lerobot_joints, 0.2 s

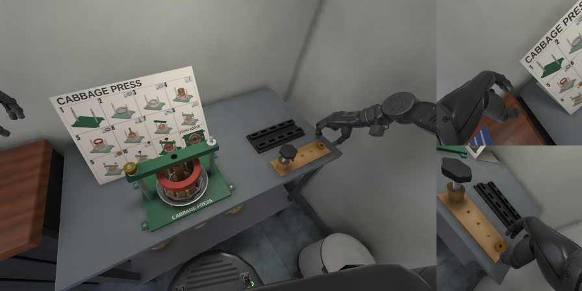R joints 90 81 -106 82 122 -44 -52, 455 -487 71, 0 0 -100, 81 59 0, 42, tips 15 18 124, 24 75 125, 6 75 125, -10 40 66, -21 39 60. L joints 111 79 -97 100 80 -67 26, 489 448 258, 0 0 -100, -100 -7 0, 45, tips 16 -17 125, 24 -77 126, 7 -77 126, -10 -40 66, -22 -39 59. Torso joints 290. Base. Head -9 49. Camera 89 -13 574, 61 -10 -78, -16 -99 1
{"right_j1.pos": 90.3, "right_j2.pos": 81.1, "right_j3.pos": -106.3, "right_j4.pos": 82.2, "right_j5.pos": 121.8, "right_j6.pos": -44.2, "right_j7.pos": -51.5, "right_grip.pos": 44, "right_thumb_x.pos": 14.7, "right_thumb_y.pos": 18.4, "right_thumb_z.pos": 123.9, "right_index_x.pos": 23.9, "right_index_y.pos": 75.1, "right_index_z.pos": 125.5, "right_middle_x.pos": 6.2, "right_middle_y.pos": 75.3, "right_middle_z.pos": 125.1, "right_ring_x.pos": -9.8, "right_ring_y.pos": 39.9, "right_ring_z.pos": 66.3, "right_little_x.pos": -21.1, "right_little_y.pos": 38.9, "right_little_z.pos": 59.7, "left_j1.pos": 111.3, "left_j2.pos": 79.5, "left_j3.pos": -96.5, "left_j4.pos": 99.6, "left_j5.pos": 80.0, "left_j6.pos": -67.3, "left_j7.pos": 26.1, "left_grip.pos": 47, "left_thumb_x.pos": 15.5, "left_thumb_y.pos": -16.8, "left_thumb_z.pos": 124.8, "left_index_x.pos": 23.9, "left_index_y.pos": -76.8, "left_index_z.pos": 125.8, "left_middle_x.pos": 6.5, "left_middle_y.pos": -76.6, "left_middle_z.pos": 125.7, "left_ring_x.pos": -9.8, "left_ring_y.pos": -39.9, "left_ring_z.pos": 66.0, "left_little_x.pos": -21.5, "left_little_y.pos": -38.8, "left_little_z.pos": 59.5, "t1.pos": 289.6, "forward.pos": 0.0, "left.pos": 0.0, "turn_left.pos": 0.0, "pan.pos": -9.1, "tilt.pos": 49.0}

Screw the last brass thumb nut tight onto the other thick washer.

{"right_j1.pos": 87.9, "right_j2.pos": 80.5, "right_j3.pos": -106.4, "right_j4.pos": 81.4, "right_j5.pos": 123.4, "right_j6.pos": -41.9, "right_j7.pos": -53.5, "right_grip.pos": 44, "right_thumb_x.pos": 14.2, "right_thumb_y.pos": 18.6, "right_thumb_z.pos": 123.9, "right_index_x.pos": 24.4, "right_index_y.pos": 74.4, "right_index_z.pos": 125.4, "right_middle_x.pos": 6.1, "right_middle_y.pos": 75.9, "right_middle_z.pos": 125.0, "right_ring_x.pos": -9.9, "right_ring_y.pos": 39.9, "right_ring_z.pos": 66.0, "right_little_x.pos": -20.8, "right_little_y.pos": 38.9, "right_little_z.pos": 59.7, "left_j1.pos": 111.3, "left_j2.pos": 79.5, "left_j3.pos": -96.5, "left_j4.pos": 99.6, "left_j5.pos": 80.0, "left_j6.pos": -67.4, "left_j7.pos": 26.1, "left_grip.pos": 47, "left_thumb_x.pos": 15.6, "left_thumb_y.pos": -16.9, "left_thumb_z.pos": 124.8, "left_index_x.pos": 23.9, "left_index_y.pos": -76.3, "left_index_z.pos": 125.8, "left_middle_x.pos": 6.5, "left_middle_y.pos": -76.3, "left_middle_z.pos": 125.6, "left_ring_x.pos": -9.8, "left_ring_y.pos": -39.9, "left_ring_z.pos": 65.9, "left_little_x.pos": -21.3, "left_little_y.pos": -38.7, "left_little_z.pos": 59.5, "t1.pos": 289.6, "forward.pos": 0.0, "left.pos": 0.0, "turn_left.pos": 0.0, "pan.pos": -9.2, "tilt.pos": 49.0}
